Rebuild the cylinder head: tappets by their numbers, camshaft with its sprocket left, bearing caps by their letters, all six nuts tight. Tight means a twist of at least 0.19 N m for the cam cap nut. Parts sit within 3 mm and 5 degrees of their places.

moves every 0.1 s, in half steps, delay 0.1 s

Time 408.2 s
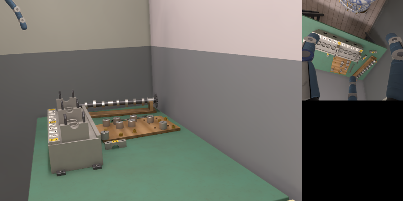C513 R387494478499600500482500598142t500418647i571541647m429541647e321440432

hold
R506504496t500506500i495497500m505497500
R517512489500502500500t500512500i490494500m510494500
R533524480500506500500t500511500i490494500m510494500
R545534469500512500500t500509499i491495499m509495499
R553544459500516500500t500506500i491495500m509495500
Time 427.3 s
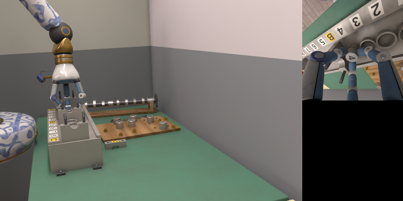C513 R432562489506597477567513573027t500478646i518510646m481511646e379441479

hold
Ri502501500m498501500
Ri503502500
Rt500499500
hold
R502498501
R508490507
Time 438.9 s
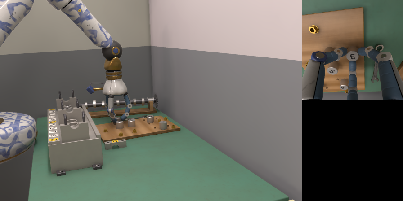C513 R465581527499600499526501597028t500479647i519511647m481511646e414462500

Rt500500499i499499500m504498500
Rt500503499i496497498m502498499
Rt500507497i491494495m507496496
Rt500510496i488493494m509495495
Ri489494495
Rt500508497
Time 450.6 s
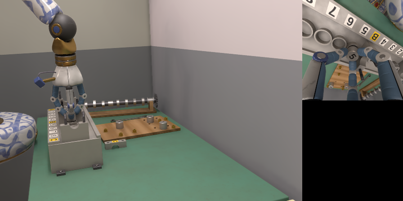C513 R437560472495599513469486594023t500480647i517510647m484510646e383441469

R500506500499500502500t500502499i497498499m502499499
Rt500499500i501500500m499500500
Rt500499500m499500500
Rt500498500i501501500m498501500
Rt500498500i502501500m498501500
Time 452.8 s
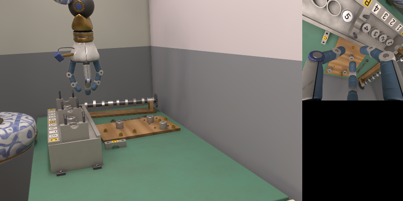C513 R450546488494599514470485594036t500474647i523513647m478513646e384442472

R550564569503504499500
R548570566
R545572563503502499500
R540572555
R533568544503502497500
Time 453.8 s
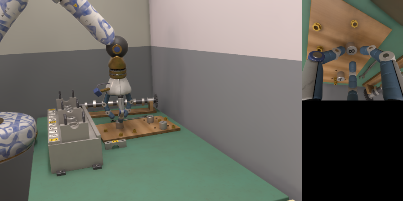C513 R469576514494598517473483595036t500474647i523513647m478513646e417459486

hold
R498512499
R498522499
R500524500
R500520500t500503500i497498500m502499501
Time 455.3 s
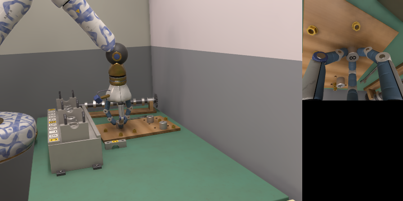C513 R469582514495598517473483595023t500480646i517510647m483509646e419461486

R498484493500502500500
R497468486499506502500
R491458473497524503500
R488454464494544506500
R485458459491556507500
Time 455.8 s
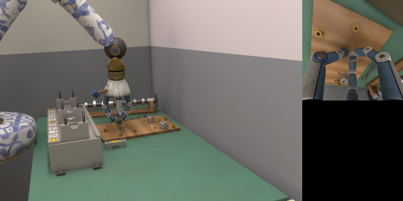C513 R468576511495599516481483597023t500480646i517509647m483509646e415458485

R486466461489562507500
R486470461490564505500
R486470461490564505500
R487472459492566505500
R487474459492564504500
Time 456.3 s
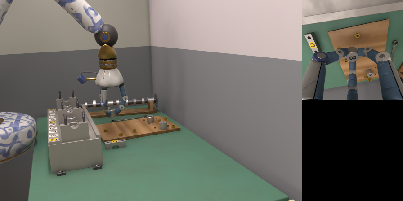C513 R464566500497599510539492592023t500480646i517509647m483509646e405451485

R486474457490564503500
R485474459490564503500
R487476459491566501500
R488476457492566499500
R486478457492564499500
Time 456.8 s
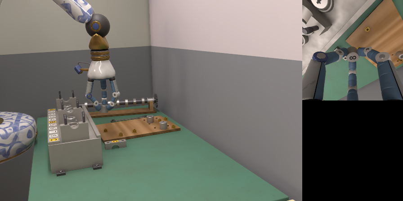C513 R460559488499600503585499552023t500480646i517509647m483509646e397447483

R484480456494564498500
R484480456494564498500
R486480457492566497500
R486484457493566495500
R485486454494564494500
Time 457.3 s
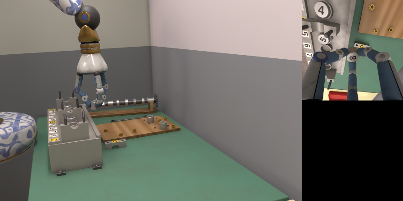C513 R456554476501600497600499492023t500480646i517509647m483509646e389444480

R483488452494564494500
R485490452494566494500
R485494454495566492500
R483496453495564492500
R483500452495564490500
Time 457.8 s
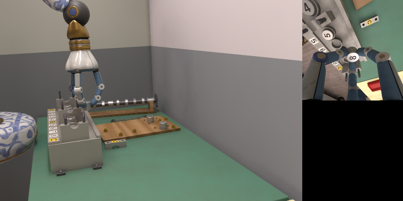C513 R451551463503599490576491436023t500480646i517509647m483509646e383442476

R484508450495564490500
R483520452496552492500
R485530454498538493500
R490534469498520495500
R495532483e524508521
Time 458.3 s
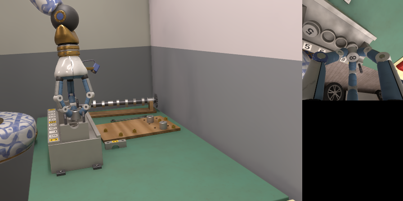C513 R446555450504599485534484407023t500480646i517509647m483509646e382441474

R498520495
R500504500500500500500
hold
hold
R502502501
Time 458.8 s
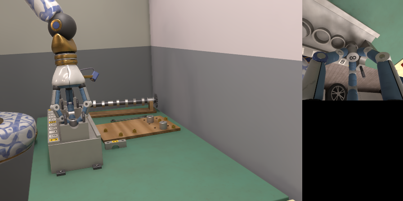C513 R445560448505599484531483406023t500480646i517509647m483509646e386443477

R502506501498500499500
R500508500
R500506500
R500506500
R500508500
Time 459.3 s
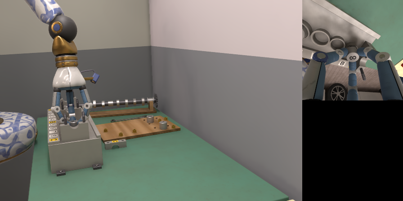C513 R446561448505598483531482406023t500480646i517509647m483509646e387443478

R500508500
R500506500t500508496i489494495m510495495
Rt500503499i496498499m504498499
Rt500499500i501500500m499500500
Rt500498500i501500500m499500500
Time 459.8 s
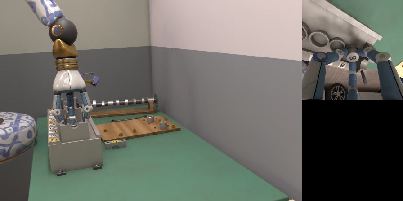C513 R445563448505598483531482406024t500480646i517510647m483510646e389444479

Rt500498500i501500500m499501500
Rt500498500i502501500m499501500
Rt500497500i502501499m498501499
hold
Rt500499500i502501500
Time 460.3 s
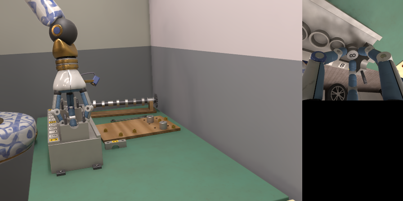C513 R446563448505598483531482406029t500477646i519511647m481511647e389444479

Rm499501500
Ri501501500
hold
Ri501501500
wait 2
R507492511
R515486524500498500500t500498500i503503500m498501500
R526490546501494503500i502502500m498501501
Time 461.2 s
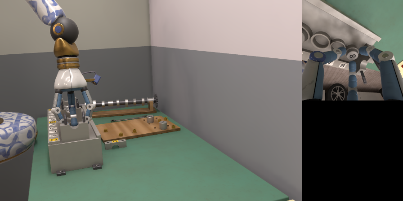C513 R447562449505598483531482407033t500476646i521512646m479512646e388443479

R538498565501488503500t500498500i501501500
R548506579502476505500
R553508589504468506500
R555512590506464506500
R554514592506462506500
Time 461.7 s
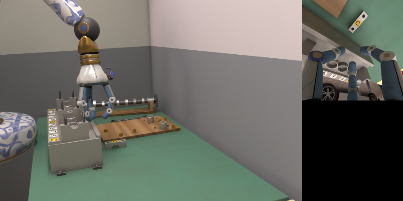C513 R459562469504599486550486414037t500474647i523514646m477513647e394447487

R555516590506462506500
R554516592506460506500
R555516590507460505500
R555516590507462505500
R555514590507462505500
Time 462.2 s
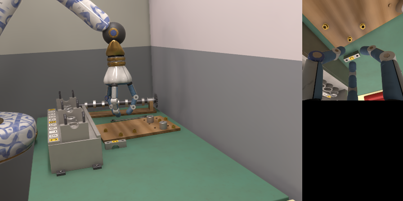C513 R475566494502600492578493438037t500474647i523514646m477513647e407455495

R555516590509462503500
R555516590509462503500
R556518588508462503500
R553520583506468500500
R546522572506476500500
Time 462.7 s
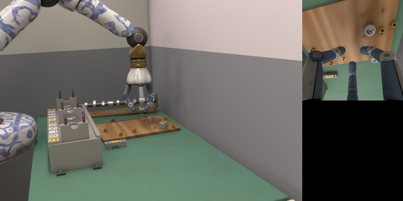C513 R490571518499600498595500468037t500474647i523514646m477513647e420468502

R534522553504486499500
R522522533
R511512517501498498500
hold
R500500500
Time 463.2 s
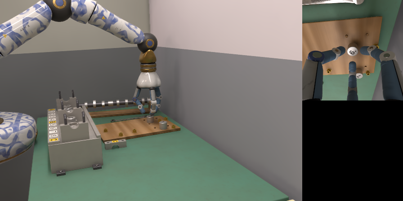C513 R497576529499600499597501477037t500474647i523514646m477513647e427480506

hold
hold
R501510498
R501520498
R500524500
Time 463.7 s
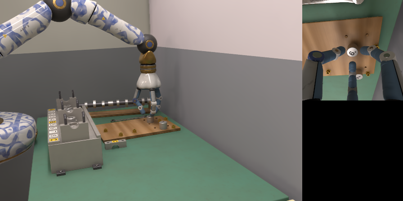C513 R497577529499600500597501477037t500474647i523514646m477513647e427480506

R498520499
R498512499
hold
R500500500
Rt500503500i498498500m503498500
Rt500505500i496497500m505497500
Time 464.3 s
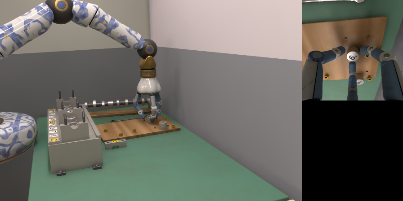C513 R497581529499600500597501477037t500474647i523514646m477513647e428482507

Rt500505500m505497500
Rt500505500i496498500m505497500
Rt500505500i496498500m505497500
Rt500501500i496498500m501500499
Rt500503499i497498499m505497498
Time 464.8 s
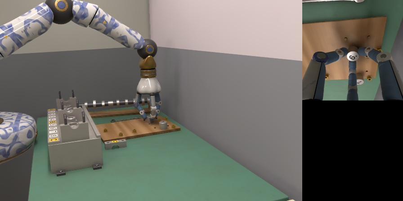C513 R497581529499600500597501477025t500480647i518511647m483510648e428482507

Rt500507497i492495496m510494495
Rt500508496i490494494m511493494
Ri491495495
R500496500m510494495
R498484495
R491468488
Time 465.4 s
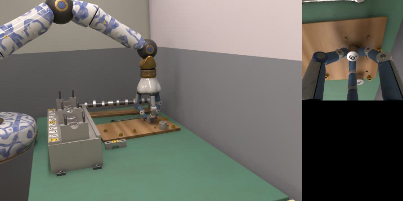C513 R497581529499600500597501477023t500480646i518510646m484509646e428482507

R478454473
R466444460
R454440445t500509496i489494495m511493494
R446442436t500510496i488493494m513493494
R442444430t500511495i487493493m513492493
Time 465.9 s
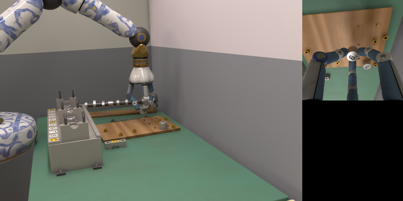C513 R490569520500600500597500477023t500481646i518510646m484509646e420468501

R442448430499498502500
R441450428
R439452427
R440456425
R438462425499498502500
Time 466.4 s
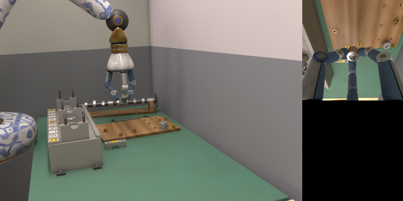C513 R473555501500600500598500478023t500481646i517510646m484509646e404451489

R437468422
R435472421
R435482421
R435492419
R440506425499498502500
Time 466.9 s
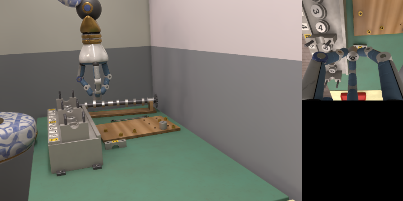C513 R455547481500600501598500479023t500481646i517510646m484509646e385442476

R444518431
R458534447
R469546463i488492494
R483546481
R493536491
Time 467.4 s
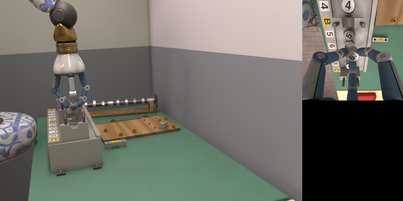C513 R441554465499600501598501480023t500481646i517510646m484509646e378441470

R499518497
R500504500t500509496i490493495m511493494
Rt500508497i491494496m510494495
Rt500507497i492494496m509495496
R500500500
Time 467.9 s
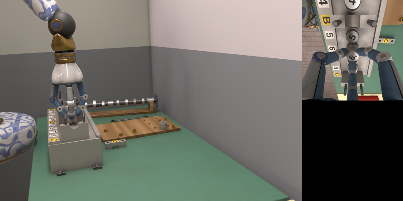C513 R440559464499600501598501480023t500481646i517510646m484509646e381441471

R500502500497500501500
R501506498496500501500
R500506500
R500506500
R500508500
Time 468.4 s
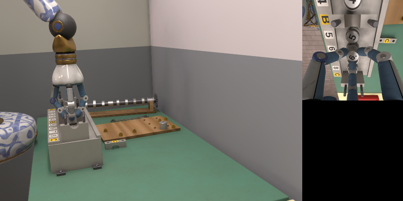C513 R440560464499600499598501480023t500480646i518509646m484509646e382441472

R500508500
R500508500
R500510500
R500510500
R500508500t500506498i494496497m507496497
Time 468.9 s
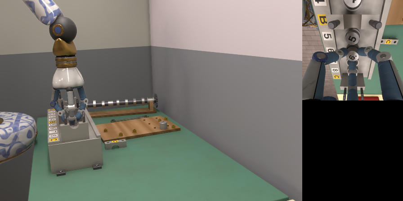C513 R440563464499600499598501480023t500480646i518509646m484509646e384442473

R500506500t500502499i498499499m502498499
Rt500499500i501500500m499500500
Rt500499500i501501500m499501500
Rt500498500i501501500m498501500
Rt500498500i502501500m497502500
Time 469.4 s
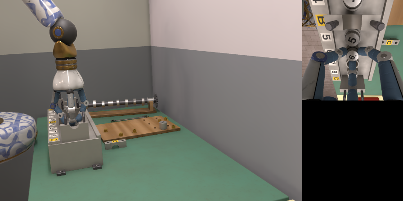C513 R440564464499600499598501480026t500478647i519510646m483509646e385442473

hold
Ri501500500
Rm498501501
Rm498502501
Ri500501500m498501500
Rt500499500
hold
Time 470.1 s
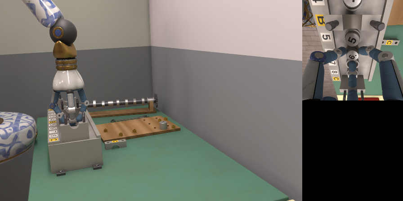C513 R440564464499600499598501480032t500476647i521511646m479512647e385442473

R500496500
R505486504
R514476509t500498500i502502500m498501500
R534480523500498500500
R555490537500496500500i502501500m499501500
R572504549502490501500
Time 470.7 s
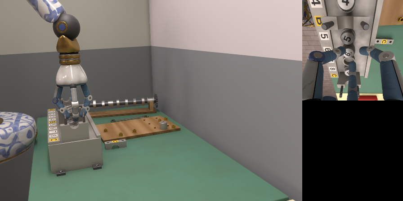C513 R444560466499600499598501480036t500474647i522513646m477513646e385442473

R582514555502484501500e569528544
R587520559500480500500
R589520560501478498500
R587518559503478499500
R589518560503480499500
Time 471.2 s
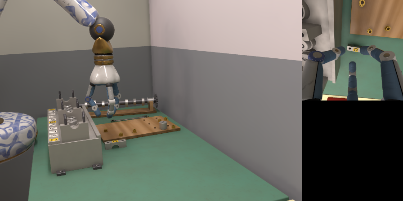C513 R466563481498600499600502495037t500474647i523513646m477513646e404450484

R591520560501480496500
R589520560501478496500
R589520560503478499500
R588520557503480499500
R582520555501482496500
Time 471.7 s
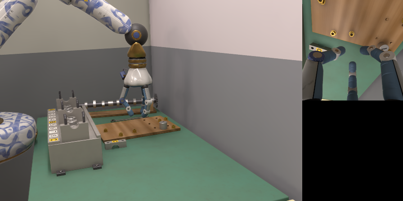C513 R491569497498600499599502515037t500474647i523513646m477513646e422466491

R572522547501486496500
R554526534
R534528519501496498500
R514516507
hold
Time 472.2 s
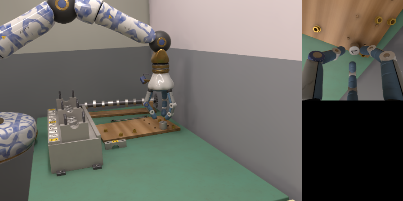C513 R508575507498600500597502526037t500474647i523513646m477513646e435483495

R500500500
hold
R500502500
R500510500
R500520500
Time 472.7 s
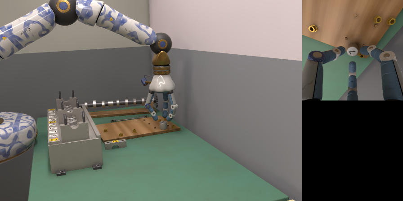C513 R509576508499600500597501526037t500474647i523513646m477513646e435483495

R501522498
R501520498
hold
hold
hold
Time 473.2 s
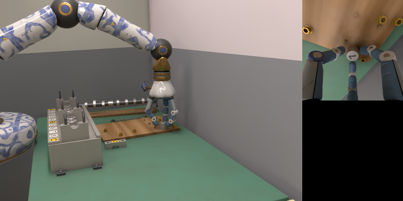C513 R509581507499600500597501526037t500474647i523513646m477513646e436486495

R500500500t500505500i496498500m504498500
hold
Rt500505500i496498500m504498500
Rt500505500i496498500m504498500
Rt500505500i496498500m504498500
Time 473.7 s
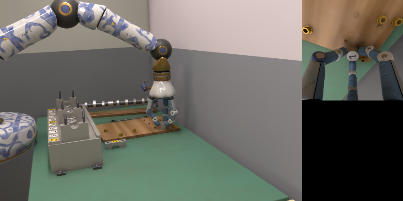C513 R509581507499600500597501526028t500479647i519511647m481511646e436486495

Rt500501500i500499500m504498500
Rt500503498i496497498m503498498
Rt500507496i491494495m508495495
Rt500511495i487493494m511493494
Rt500508497i490495496m509495496
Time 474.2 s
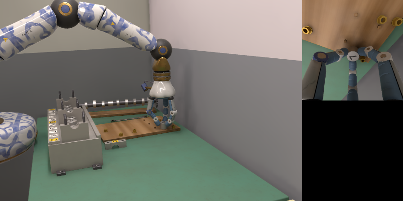C513 R509581507499600500597501526023t500481646i518510646m483510646e436486495

Rm508495496
Ri491494496
R496492499
R489478494
R479466482
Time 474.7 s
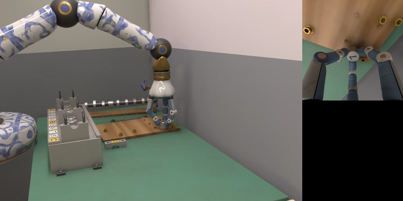C513 R508580507499600500597501526023t500481646i518510646m483510646e436485495

R465458468
R448456456
R436456447500498500500t500509496i489493494m510494495
R431458443t500510496i488493494m511494495
R428460440499498502500t500511495i486492493m513493494
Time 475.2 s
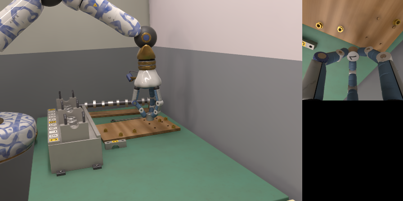C513 R495569497500600500596500527023t500481646i518510646m483510646e426469490

R427464438499498502500
R427466438499498502500
R427470438499498502500
R425472437499498502500
R425476437499498502500
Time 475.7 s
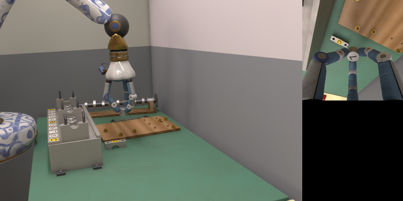C513 R474560481500600500596499529023t500482646i517510646m483510646e409453481

R423480436499498504500
R424488434499498504500
R424494434499498502500
R429498438499498502500
R437502445
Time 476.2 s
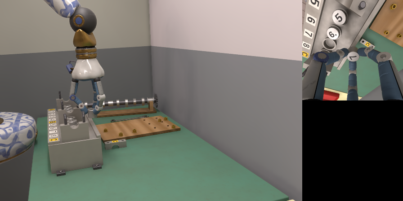C513 R453557464500600501595500531023t500482646i517511646m484510646e391444473

R451508459
R468512471
R483510483
R492504493
R498500499
